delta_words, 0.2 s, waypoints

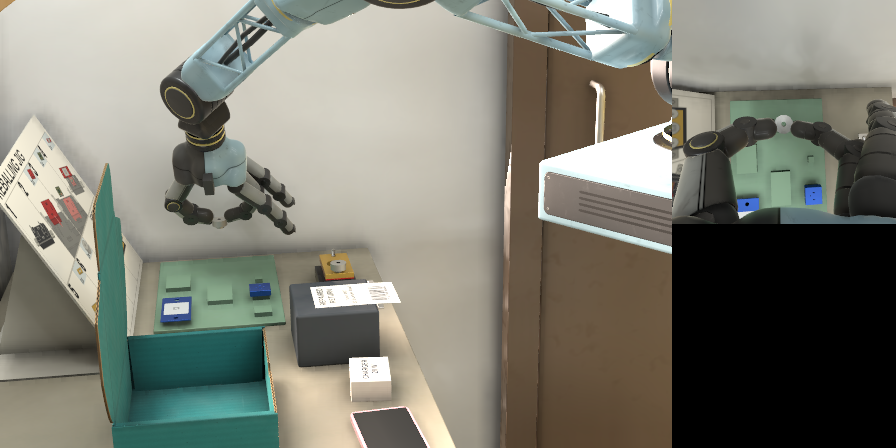R -205 552 1723, 1 88 48, 100 -3 3, 16, tips 0 -21 158, 30 111 168, 0 18 160, -30 110 168. Camera 642, -1 31 95, 100 3 0

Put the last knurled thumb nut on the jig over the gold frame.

R right 50 near 10 cw 1 close 4t500502499i500499500m500498499r500500500
